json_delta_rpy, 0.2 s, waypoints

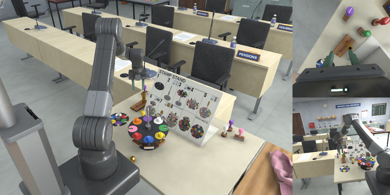R 590 329 127, -1 0 -100, 71 -70 0, 48. Base. Camera -223 -562 850, 59 59 -55, 70 -71 -2

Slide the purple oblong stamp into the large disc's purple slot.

{"arm": {"position": {"x": 58.9, "y": 31.6, "z": -11.2}, "rotation": {"roll": 0.4, "pitch": -0.2, "yaw": 6.5}}, "base": {"forward": 0.1, "left": -0.1, "turn_left": 0.0}}
